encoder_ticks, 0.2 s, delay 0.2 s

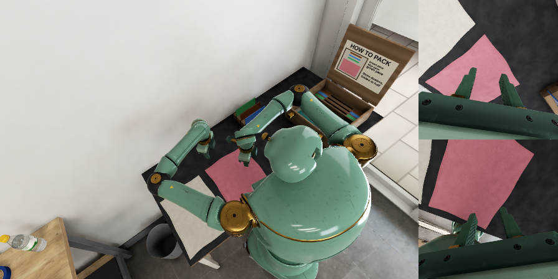R joints 100 4 -94 109 -121 104 26, 333 50 195, 1 0 -100, 72 -69 1, 44. L joints 100 43 -96 106 125 -104 -39, 470 193 195, -1 0 -100, 72 -69 0, 44. Torso joints 332. Base. Camera -132 271 1203, 55 -9 -83, -43 -89 -19
3187,2097,978,3293,669,3226,2346,44,3190,2537,961,3250,3465,861,1608,44,332,0,0,2048

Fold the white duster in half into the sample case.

3187,2098,979,3295,669,3225,2347,44,3191,2535,960,3251,3465,860,1609,44,332,-34,67,2157
